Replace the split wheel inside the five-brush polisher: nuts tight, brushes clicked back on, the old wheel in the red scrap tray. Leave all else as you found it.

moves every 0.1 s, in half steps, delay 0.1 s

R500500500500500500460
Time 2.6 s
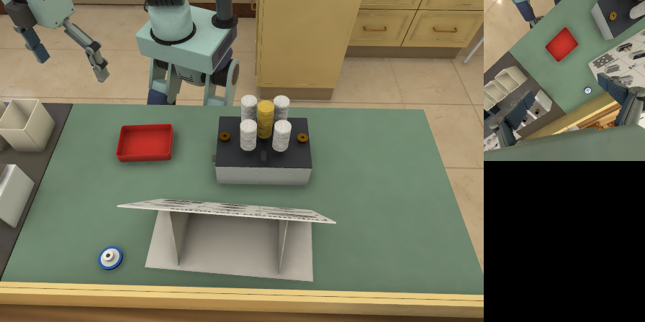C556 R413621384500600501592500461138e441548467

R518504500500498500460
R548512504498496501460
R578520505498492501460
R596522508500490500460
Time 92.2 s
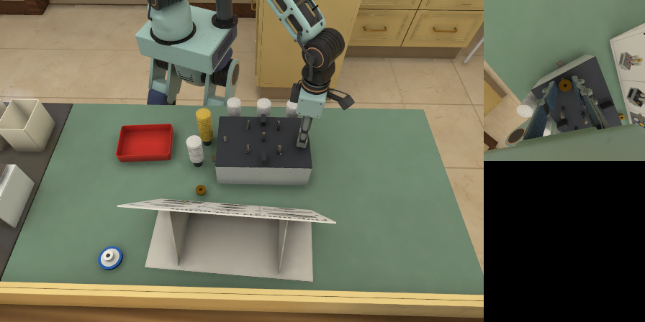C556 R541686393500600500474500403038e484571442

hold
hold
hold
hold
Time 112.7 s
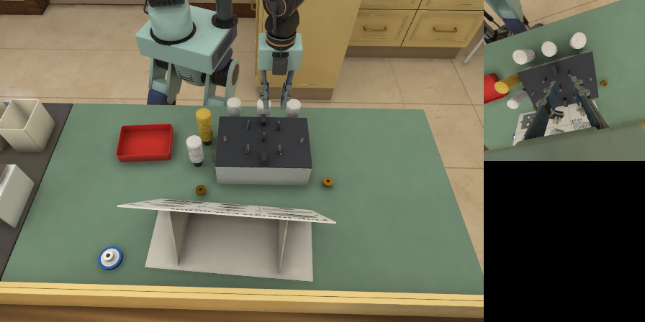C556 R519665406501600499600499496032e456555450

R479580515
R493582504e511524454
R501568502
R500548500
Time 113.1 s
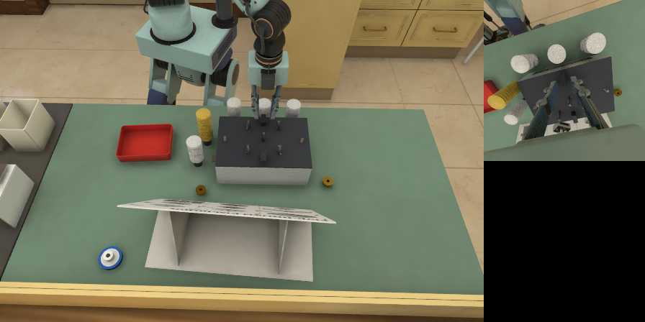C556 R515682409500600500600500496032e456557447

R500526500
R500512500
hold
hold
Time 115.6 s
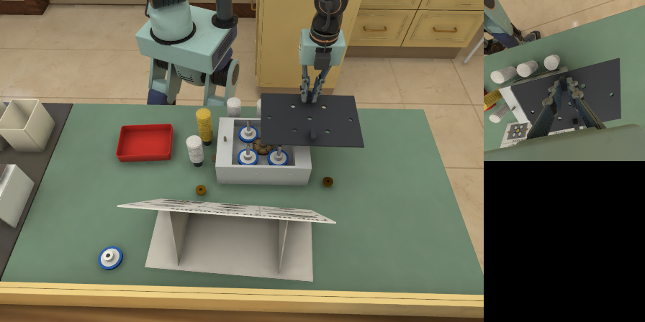C556 R548669413499600501600501496013e471563443

R603530513
R601530511
R601530511
R601532511
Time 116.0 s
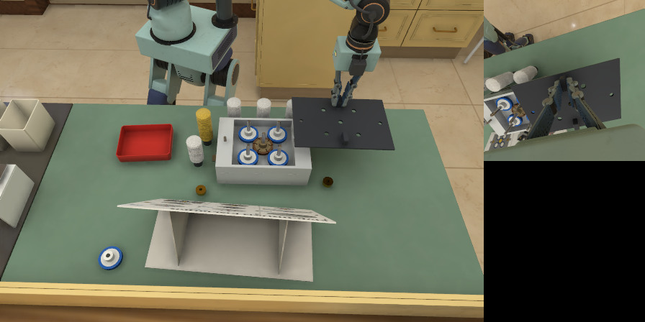C556 R570676416499600501600501496013e488576438

R598536511
R584554510
R566574507
R537592500
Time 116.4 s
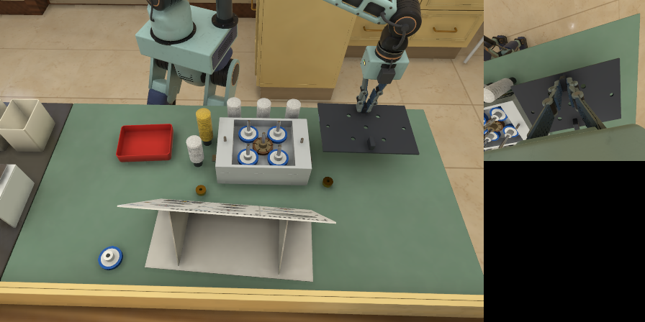C556 R590686419499600501600501497013e506594440

R513600500
R500586497
R499564498
R499536498
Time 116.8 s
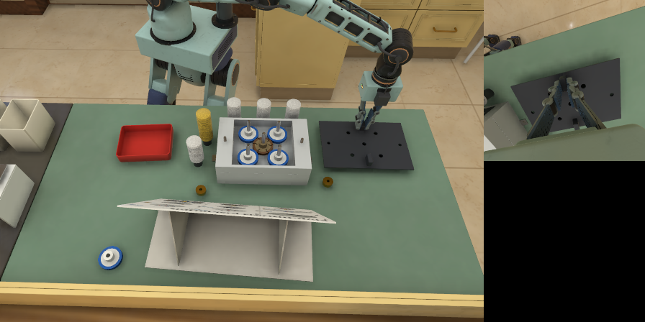C556 R593706419500600501600500496013e512606440

R499516498
R500504497
hold
R500500500
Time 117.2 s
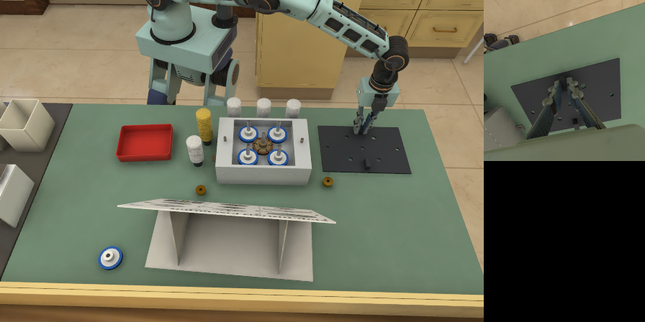C556 R593710419500600500600500496013e513609439

hold
R498502501500500500519
hold
hold
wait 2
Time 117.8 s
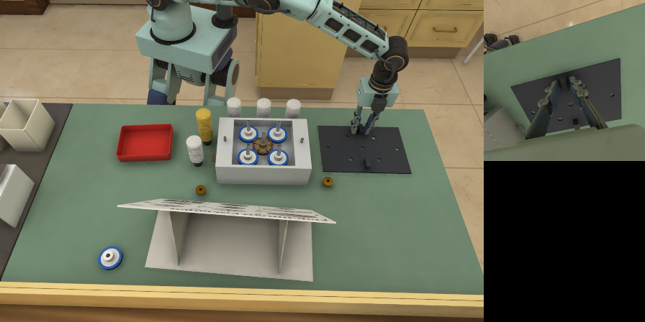C556 R593710419500600500600500496032e513609439

hold
R500470500500500500505e492488496
R497438500
R483418496
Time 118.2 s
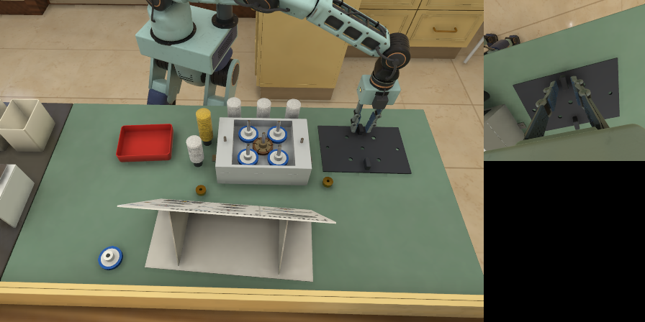C556 R593708419500600500600500496034e512608439

R465418490
R438436479
R416456472
R407468471
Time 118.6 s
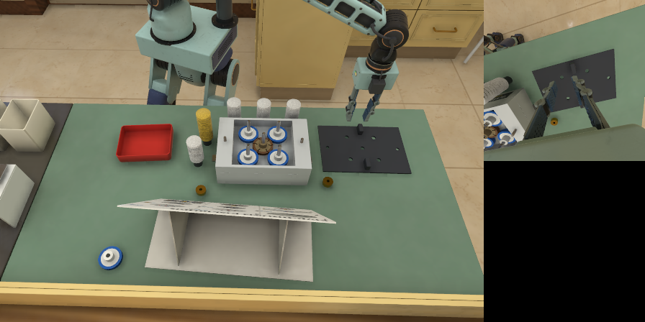C556 R582690416500600500600500496037e504593438

R405472471
R406474469e426450487
R405476468e427456488
R403476469
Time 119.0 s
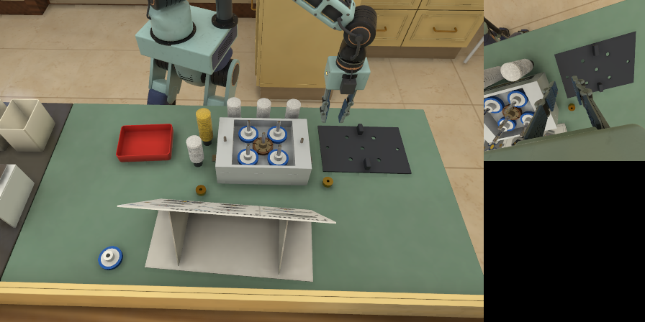C556 R561684409501600500600499496037e487579435

R405474471
R405474471
R406474469501502502500
R405474468
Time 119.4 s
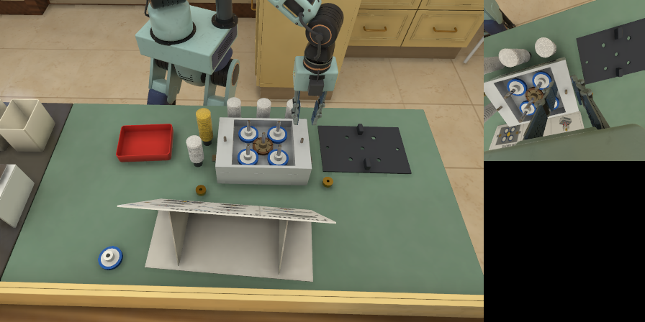C556 R540678402501600500600499496037e471569436

R406476469
R409476470
R417478473
R445496484
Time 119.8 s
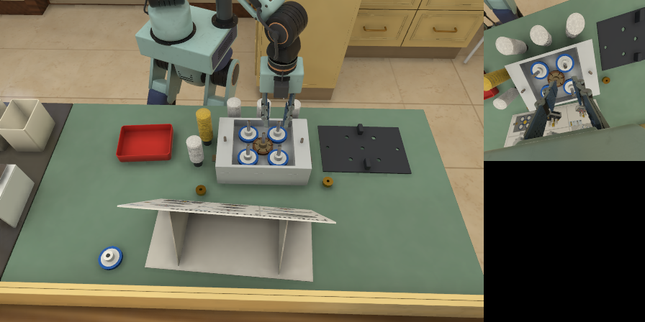C556 R520673395501600500600499496037e457562440

R472512492
R492512496
R499506498
hold
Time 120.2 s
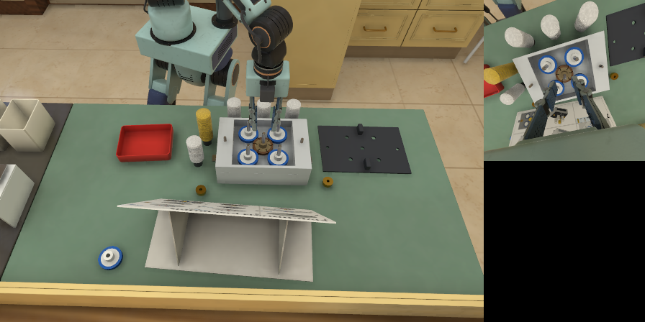C556 R514674394501600500600499496037e454560441

hold
hold
R501522502
R501544502
R500558500498498501500e507522471
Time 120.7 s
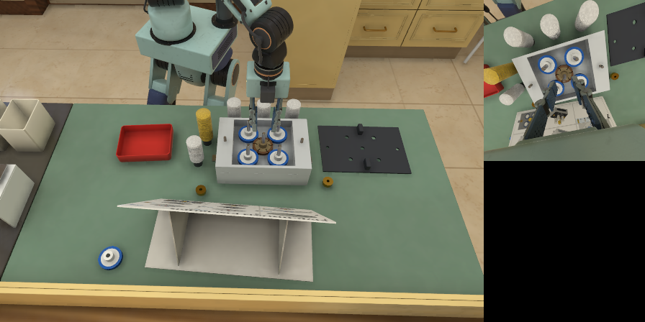C556 R514676394500600500600500495037e454561440

R499562498e508524469
R499556498
R500546500
R500526500
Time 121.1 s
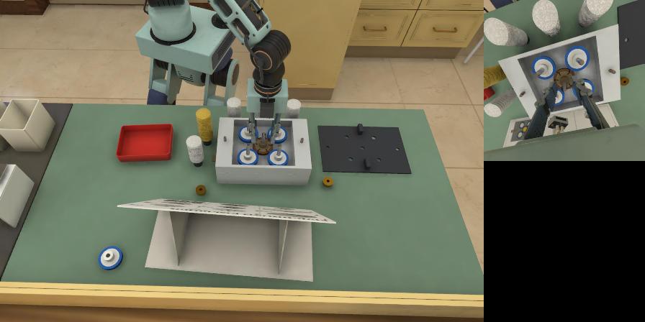C556 R514688394499600500600501496037e456566434

R500512500
hold
hold
R500500500500500500463
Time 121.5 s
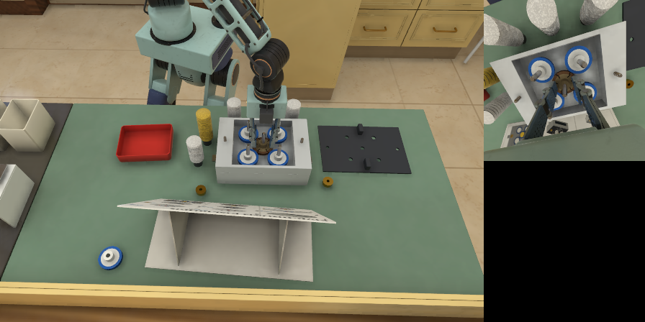C556 R514693394500600500600500496037e457568432

hold
hold
hold
hold
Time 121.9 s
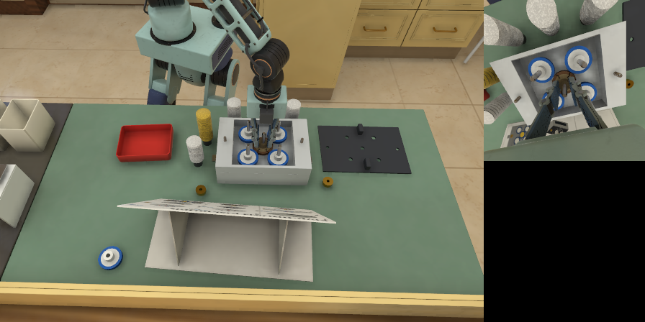C556 R514693394500600500600500496023e457568432

hold
hold
hold
R500488500
R500472500
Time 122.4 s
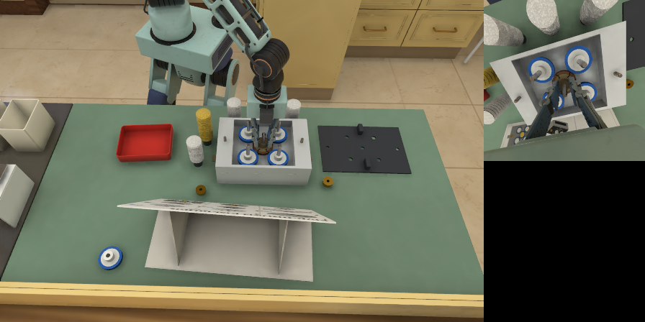C556 R514693394500600500600500496023e457568432

R500440500
R499412498
R497398503
R490400503
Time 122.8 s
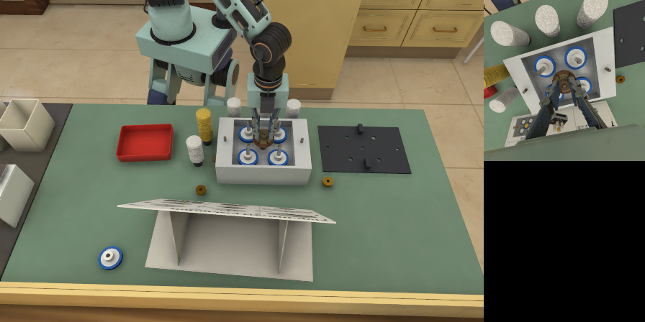C556 R514681394500600499600500496023e455563438

R461424507
R428454511503500500500
R407488513
R398510516
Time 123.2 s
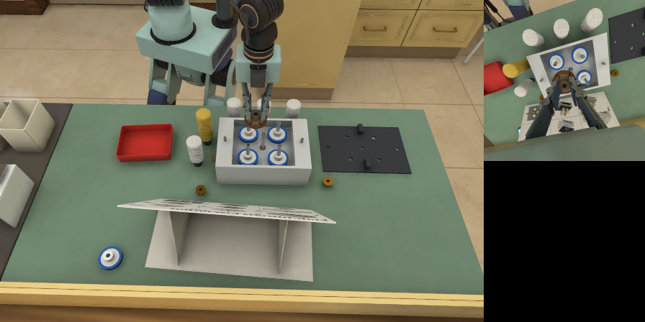C556 R506664395500600500600500496023e449555450

R395518515
R395518515
R397518514
R395520515
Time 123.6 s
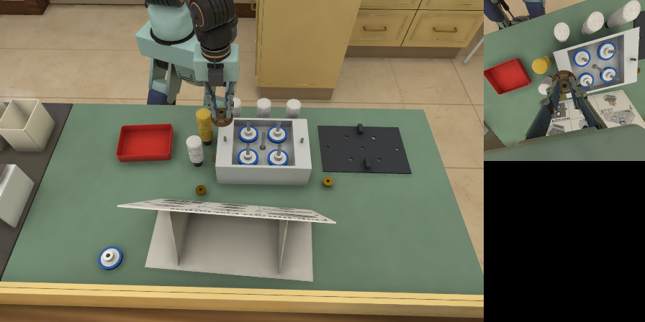C556 R486666398501600500600499496023e442550461

R396518517
R396518517
R398518516
R397518514
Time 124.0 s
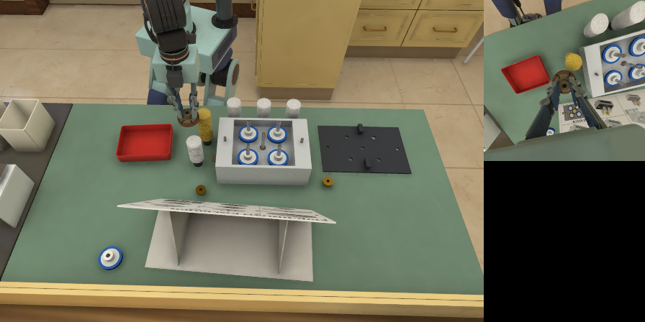C556 R460671401501600500600499496023e439548469

R397516514
R398520516
R405536515e467504492
R418552512500500503500e455512475
